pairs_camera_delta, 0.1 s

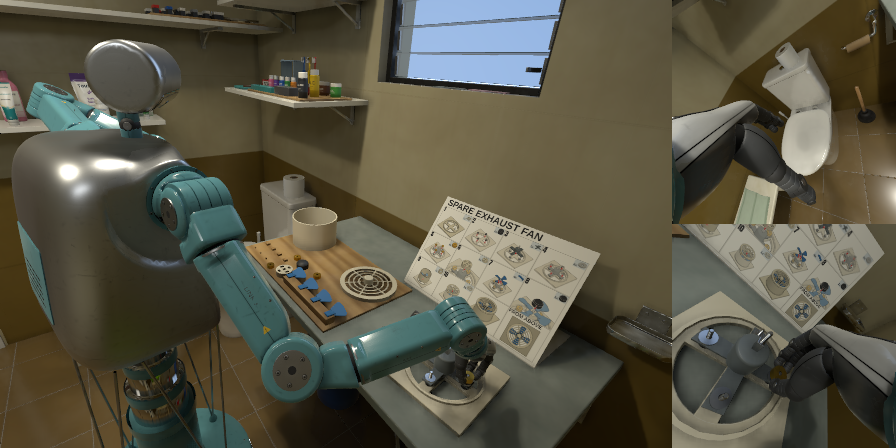R 277 317 721, -4 91 42, 85 -19 50, 17, tips 14 31 124, 24 63 125, 7 63 124. L -559 -111 1296, -4 91 42, -28 40 -87, 96, tips 15 12 123, 21 -106 124, 4 -106 125. Base. Camera 627, 4 -91 -42

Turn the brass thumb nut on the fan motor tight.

R: position x=+1 y=-1 z=+0 rotation rx=-1.1 ry=+23.5 rz=+11.0 grip=-15 thumb thumb_x=+3 thumb_y=+11 thumb_z=-3 index index_x=-1 index_y=-5 index_z=-1 middle middle_x=-1 middle_y=-4 middle_z=-2 | L: position x=+0 y=+0 z=+0
